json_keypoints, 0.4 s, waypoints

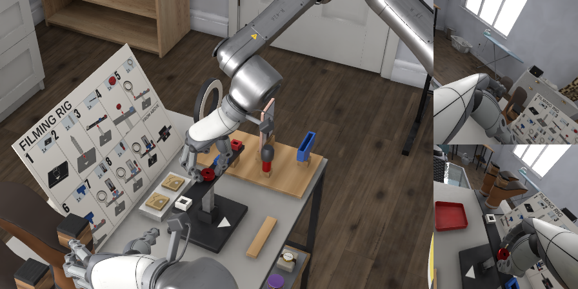R 603 -17 158, -1 -2 -100, 84 54 -2, 25, tips 15 30 135, 26 71 135, 7 71 136, -11 44 71. L 618 348 330, 45 -78 -43, -83 -54 12, 104, tips 9 10 133, 25 -112 135, 6 -113 135, -11 -113 131. Base. Camera 249 893 1072, 26 -71 -65, -94 -34 0
{"right": {"points": [603.8, -14.5, 277.9, 584.0, -29.0, 158.3, 621.9, -4.8, 157.6], "thumb": [15.1, 30.0, 134.5], "index": [26.0, 70.8, 135.4], "middle": [7.1, 71.4, 135.5], "ring": [-10.6, 43.7, 71.0]}, "left": {"points": [563.8, 441.8, 381.6, 566.2, 314.1, 337.9, 669.0, 381.2, 322.5], "thumb": [8.8, 9.9, 133.1], "index": [24.9, -112.5, 134.8], "middle": [6.5, -112.6, 135.3], "ring": [-11.4, -113.2, 131.3]}, "base": [0.0, 0.0, 0.000]}

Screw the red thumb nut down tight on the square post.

{"right": {"points": [604.8, -17.8, 278.5, 595.4, -27.2, 158.5, 614.2, -7.8, 158.5], "thumb": [16.1, 43.1, 130.6], "index": [24.9, 64.3, 133.5], "middle": [6.1, 65.7, 132.7], "ring": [-10.6, 43.7, 68.0]}, "left": {"points": [563.8, 442.2, 381.5, 566.0, 314.6, 337.7, 668.9, 381.5, 322.4], "middle": [6.5, -112.5, 135.3]}, "base": [-0.1, -0.1, -0.001]}
